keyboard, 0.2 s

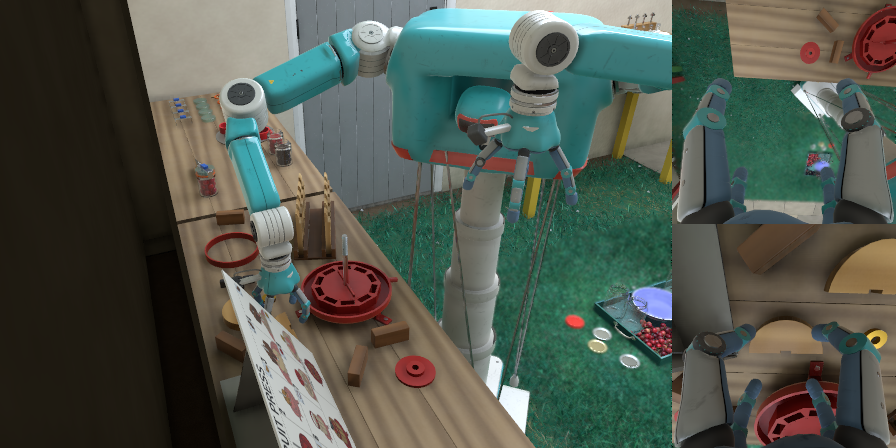R -139 776 889, 1 100 0, 39 0 92, 78, tips 0 -46 123, 45 0 123, 0 45 123, -45 0 123. L 255 403 719, 0 100 0, -93 0 36, 126, tips 0 73 123, 73 0 123, 0 -73 123, -73 0 123. Base. Camera 1664, -2 53 85, 100 3 0

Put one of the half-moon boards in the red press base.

R> a1 f4
